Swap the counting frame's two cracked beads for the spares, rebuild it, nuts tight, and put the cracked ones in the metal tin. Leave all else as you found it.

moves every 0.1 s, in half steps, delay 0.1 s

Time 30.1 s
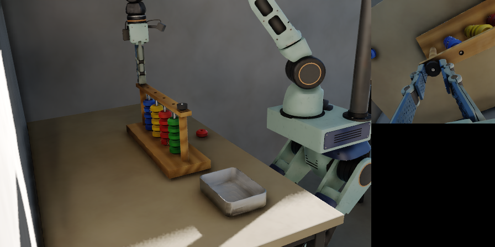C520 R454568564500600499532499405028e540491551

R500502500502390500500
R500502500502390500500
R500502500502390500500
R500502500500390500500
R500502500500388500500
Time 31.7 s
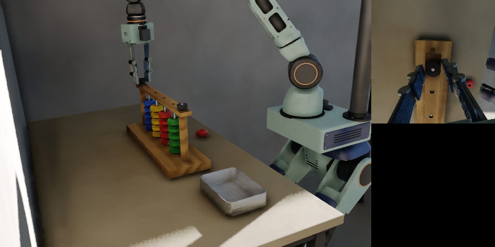C520 R454568564500600500584500554038e541491559

R500500500500604502500
R500500500500608502500
R500500500498610500500
R498500500498612500500
R500500500500610500500
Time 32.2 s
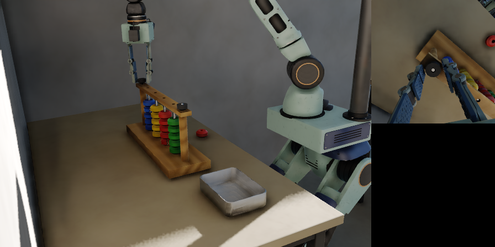C520 R454568564500600500595500470038e541491555

R500500498500608500500
R500500500500610500500
R500500500500610500500
R500500500498610500500
R500500500498610500500
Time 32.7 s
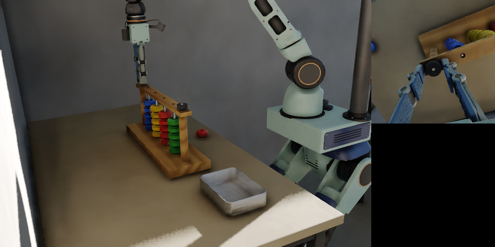C520 R454568564500600500512500401038e540492550

R500500500500610500500
R500500498500608500500
R500500500500610500500e497504474
R502500500500610500500
R500500498500610502500
